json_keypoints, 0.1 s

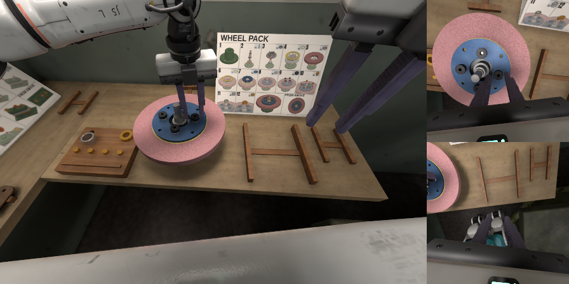R 300 -211 303, 0 0 -100, -42 -91 0, 35. L 490 19 163, 0 0 -100, 13 -99 0, 35. Base. Head -5 54. Camera 143 -7 484, 58 -6 -81, -9 -100 0
{"right": {"points": [300.1, -210.7, 422.7, 311.7, -185.6, 302.7, 288.8, -235.7, 302.6]}, "left": {"points": [489.9, 19.2, 282.7, 493.3, -7.9, 162.6, 486.3, 46.8, 162.7]}, "base": [0.0, 0.0, 0.000], "head": [-0.095, 0.943]}

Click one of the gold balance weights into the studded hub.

{"right": {"points": [299.6, -210.5, 422.8, 311.3, -185.5, 302.9, 288.4, -235.6, 302.8]}, "left": {"points": [461.8, 40.2, 300.6, 466.1, 15.8, 180.6, 457.4, 65.1, 180.7]}, "base": [0.1, 0.0, 0.000], "head": [-0.096, 0.943]}
